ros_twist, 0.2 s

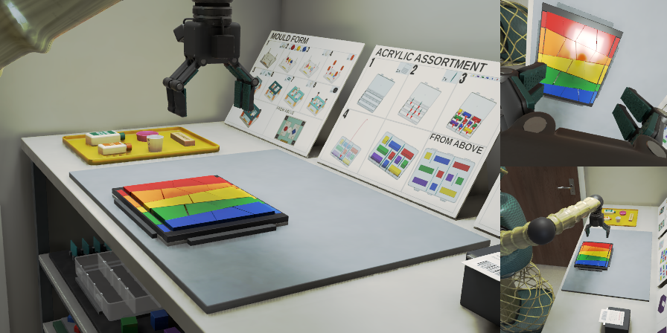R 659 -87 1031, 1 0 -100, 97 -22 1, 112. Base. Camera -28 -915 1236, 66 70 -27, 73 -68 3

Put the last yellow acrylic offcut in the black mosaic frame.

twist: {linear: {x: -0.091, y: 0.026, z: 0.164}, angular: {x: 0.00, y: 0.00, z: 0.00}}
gripper: {position: 0.112}
cmd_vel: {linear: {x: 0.000, y: 0.000}, angular: {z: 0.00}}
